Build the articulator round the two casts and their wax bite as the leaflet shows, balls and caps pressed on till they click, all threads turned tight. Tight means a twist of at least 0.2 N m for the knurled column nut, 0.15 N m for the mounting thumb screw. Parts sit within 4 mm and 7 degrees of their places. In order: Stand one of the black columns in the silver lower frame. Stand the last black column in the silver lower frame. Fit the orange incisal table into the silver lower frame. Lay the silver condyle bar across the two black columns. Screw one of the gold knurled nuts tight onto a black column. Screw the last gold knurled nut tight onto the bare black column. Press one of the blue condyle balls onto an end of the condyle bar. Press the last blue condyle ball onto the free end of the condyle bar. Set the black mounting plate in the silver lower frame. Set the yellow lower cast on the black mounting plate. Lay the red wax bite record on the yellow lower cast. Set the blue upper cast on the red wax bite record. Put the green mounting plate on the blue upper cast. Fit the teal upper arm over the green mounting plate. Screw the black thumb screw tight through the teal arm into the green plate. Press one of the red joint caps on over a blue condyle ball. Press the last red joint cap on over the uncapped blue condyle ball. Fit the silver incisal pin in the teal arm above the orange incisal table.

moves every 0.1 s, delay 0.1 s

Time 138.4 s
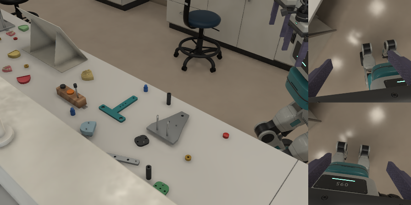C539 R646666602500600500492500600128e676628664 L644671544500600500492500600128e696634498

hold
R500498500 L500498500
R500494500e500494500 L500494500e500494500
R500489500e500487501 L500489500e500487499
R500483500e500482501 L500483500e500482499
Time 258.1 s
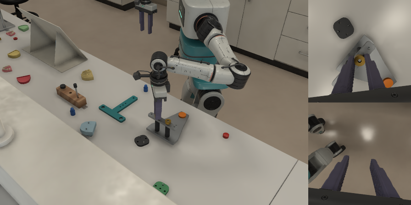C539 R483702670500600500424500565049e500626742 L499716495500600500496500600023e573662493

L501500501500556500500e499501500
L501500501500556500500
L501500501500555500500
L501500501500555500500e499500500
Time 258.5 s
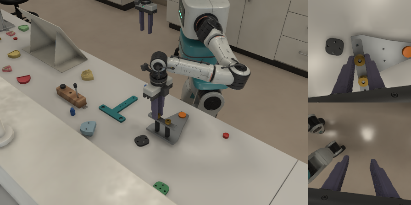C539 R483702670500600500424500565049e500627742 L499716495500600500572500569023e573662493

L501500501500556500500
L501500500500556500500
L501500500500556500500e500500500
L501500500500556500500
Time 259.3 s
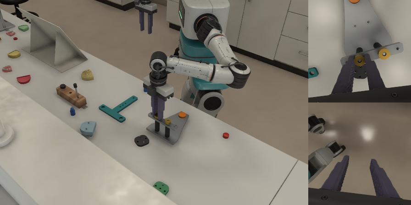C539 R483702670500600500424500565049e500627742 L499716495500600500560500420023e573661493

L501500500500532500509
hold
hold
hold
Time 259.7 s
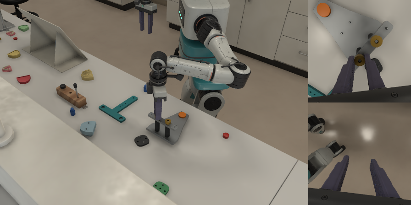C539 R483702670500600500424500565049e500627742 L499716495500600500514500401023e573661493

hold
hold
hold
L500500500500496500500
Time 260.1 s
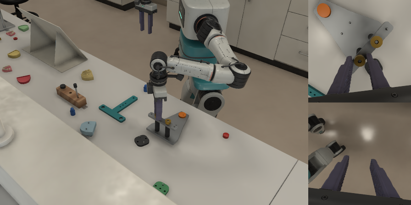C539 R483702670500600500424500565049e500627742 L500716495500600500514500401032e573661493

L500500500500476500500e501505501
L500500500500455500500
L499500500500446500500
L500501501500445500500
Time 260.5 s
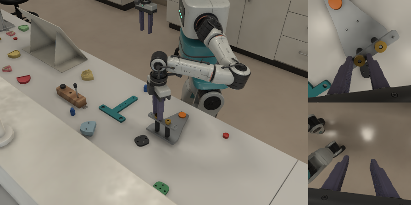C539 R483702670500600500424500565049e500626742 L500716495500600500548500412032e573662493

L499500500499444500500e500503500
L500500500500444500500
L500500500500444500500
L500500500500444500500
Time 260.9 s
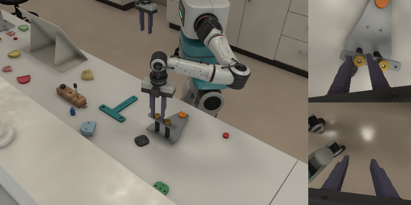C539 R483702670500600500424500565049e500627742 L499716495500600500598500479032e573662493

L499500500500444500500e499501500
L500500500500445500500
L500500500500445500500
L500500500500444500500e499501500
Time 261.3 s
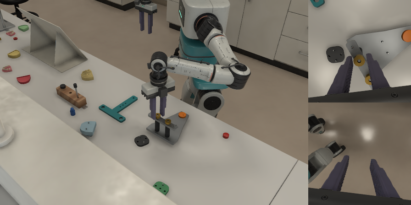C539 R483702670500600500424500565049e500626742 L499716495500600500580500560032e573662493

L500500500500444500500
L500500500500444500500
L500500500501444500500e498500500
L500500500501444500500
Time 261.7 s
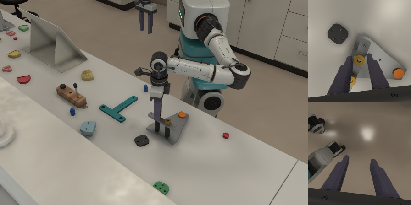C539 R483702670500600500424500565049e500627742 L499716495500600500507500600032e574661493

L500500499500444500500e499501500
L500500500500445500500
L500500500500445500500e499501500
L501500500500444500500
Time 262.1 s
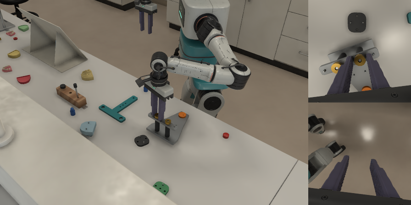C539 R483702670500600500424500565049e500627742 L499716495500600500437500578032e574662493

L500500500500444500500e499501500
L500500500501448500468
L500500500501468500500
L500500500500489500500
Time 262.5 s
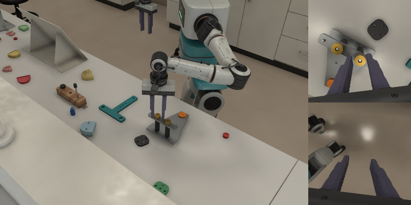C539 R483702670500600500424500565049e500627742 L500716495500600500400500495032e574662493

hold
hold
hold
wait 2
L501500500500521500500
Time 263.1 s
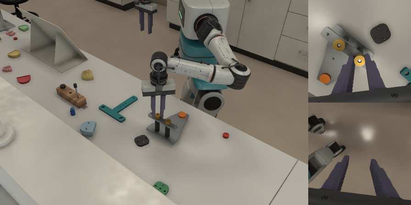C539 R483702670500600500424500565049e500627742 L499716495500600500401500485023e574662493

L501500500500542500500e500503501
L501500500500549500500
L501500500500550500500
L501500500500549500500
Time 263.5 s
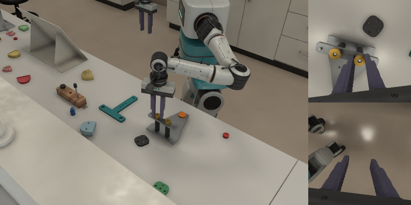C539 R483702670500600500424500565049e500626742 L499716495500600500403500525023e574662493

L501500501500549500500e500502500
L501500501500550500500
L501500501500550500500
L501500501500549500500
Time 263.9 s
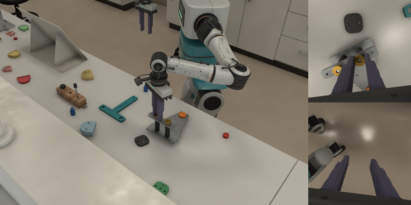C539 R483702670500600500424500565049e500627742 L499716495500600500455500589023e573662493

L501500501500549500500e499501500
L501500501500550500500
L501500501500549500500
L501500501500540500500
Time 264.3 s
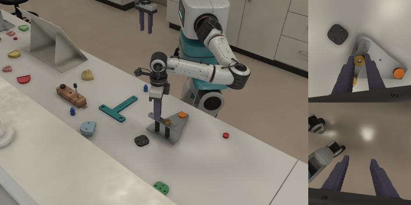C539 R483702670500600500424500565049e500627742 L499716495500600500528500596023e573662493

L501500501500530500500e499502500
L501500501500517500500
hold
L501500501500501500500
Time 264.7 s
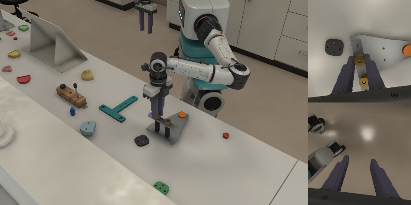C539 R483702670500600500424500565049e500627742 L499716495500600500568500574023e573662493

hold
L501500501500502500500
L501500501500511500500
L501500501500521500500
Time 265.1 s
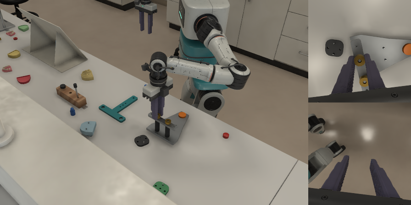C539 R483702670500600500424500565049e500627742 L499716495500600500569500572023e573662493

L501500501500526500500
L501500501500527500500
L501500501500527500500
L501500501500527500500e502504501
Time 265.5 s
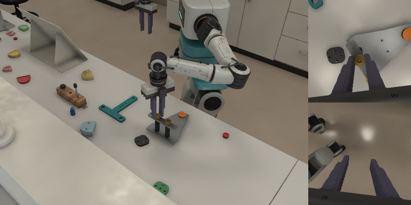C539 R483702670500600500424500565049e500627742 L499716495500600500590500543023e573661493

L501500501500524500500
L501500501500520500500
L501500501500518500500
L501500501500519500500
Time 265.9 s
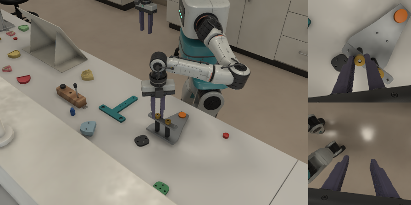C539 R483702670500600500424500565049e500626742 L499716495500600500600500509023e573662493

L501500501500519500500
L501500501500518500500
L501500501500511500500
hold
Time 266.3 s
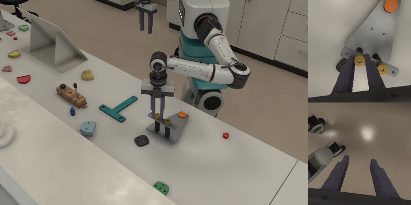C539 R483702670500600500424500565049e500626742 L499716495500600499598500483023e573661493

L501500500501502500500
hold
hold
L501500501500509500500
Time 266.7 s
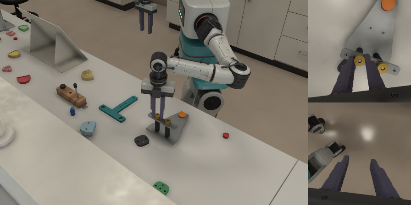C539 R483702670500600500424500565049e500626742 L499716495500600500598500480023e573661493

L501500501500516500500
L501500500500512500500
hold
L501500500
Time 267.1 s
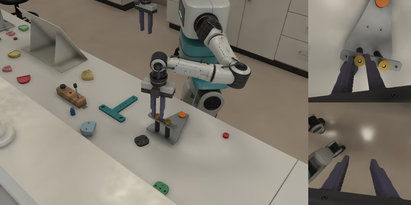C539 R483702670500600500424500565049e500626742 L499716495500600500595500467023e574661493

hold
L501500500500502499510
L501500500500502499509
hold
hold
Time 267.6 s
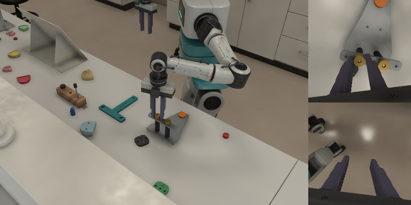C539 R483702670500600500424500565049e500626742 L500716495500600500594500466033e573661493

L500497501
L499485503500502500500
L498475509500505500504e493499498
L495483526500512500500e488500498
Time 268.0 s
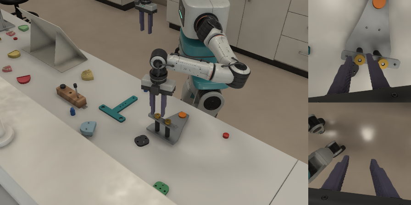C539 R483702670500600500424500565049e500626742 L499712496500600500593500463032e573661493

L492496541500519500500e486495497
L490503548500523500500
L490506550501523500500
L490507549501523500500
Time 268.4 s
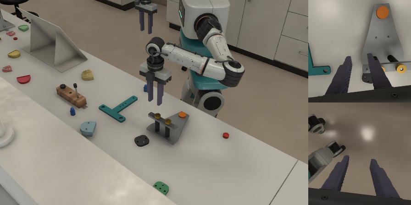C539 R483702670500600500424500565049e500627742 L496710515500600499578499438036e567658492

L491508549501523500500
L491508550501523500500
L490509549501523500500
L490510548501523501500
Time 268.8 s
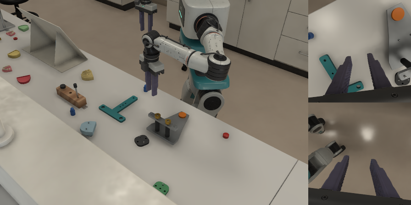C539 R483702670500600500424500565049e500627742 L492713536501600499552499414036e553651491

L490510549501523501500e455481510
L490510549501523500500e450482515
L489511548501522500500e450485519
L490513548501522500500e450487524
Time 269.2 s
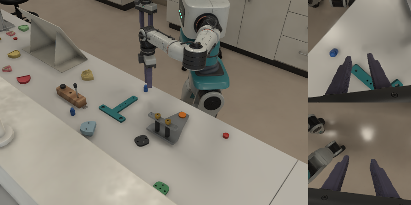C539 R483702670500600500424500565049e500626742 L488718558501600499518499402036e532643496

L491513545501521501500
L493518531501515501500
L496522516501508500500
L498515505
